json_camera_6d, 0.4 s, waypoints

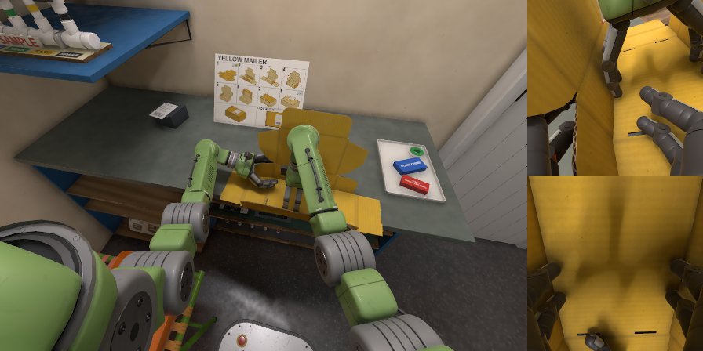R 106 70 784, -1 67 75, -24 72 -65, 113, tips 18 -64 147, 18 65 146, -18 65 146, -18 -65 148. L 42 -4 814, 93 31 18, -23 91 -35, 53, tips 18 33 147, 18 -36 147, -18 -32 147, -18 33 146. Base. Head 14 50. Camera 1465, 0 -64 -77
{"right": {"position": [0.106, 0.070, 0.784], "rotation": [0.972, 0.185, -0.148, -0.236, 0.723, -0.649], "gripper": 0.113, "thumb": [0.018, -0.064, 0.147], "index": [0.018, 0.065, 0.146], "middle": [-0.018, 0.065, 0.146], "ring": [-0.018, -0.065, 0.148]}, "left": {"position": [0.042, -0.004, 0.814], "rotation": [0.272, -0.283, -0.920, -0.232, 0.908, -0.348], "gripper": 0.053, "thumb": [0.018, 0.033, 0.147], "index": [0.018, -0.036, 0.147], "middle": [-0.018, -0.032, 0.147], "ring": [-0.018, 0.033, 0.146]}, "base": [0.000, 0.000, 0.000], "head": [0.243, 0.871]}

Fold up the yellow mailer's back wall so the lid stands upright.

{"right": {"position": [0.106, 0.076, 0.790], "rotation": [0.972, 0.178, -0.154, -0.235, 0.696, -0.679], "gripper": 0.109, "thumb": [0.018, -0.062, 0.147], "index": [0.018, 0.061, 0.146], "middle": [-0.018, 0.062, 0.146], "ring": [-0.018, -0.066, 0.147]}, "left": {"position": [0.043, -0.002, 0.814], "rotation": [0.270, -0.275, -0.923, -0.240, 0.909, -0.341], "gripper": 0.037, "thumb": [0.018, 0.033, 0.147], "index": [0.018, -0.021, 0.145], "middle": [-0.018, -0.032, 0.147], "ring": [-0.018, 0.033, 0.146]}, "base": [0.000, 0.000, 0.000], "head": [0.241, 0.870]}
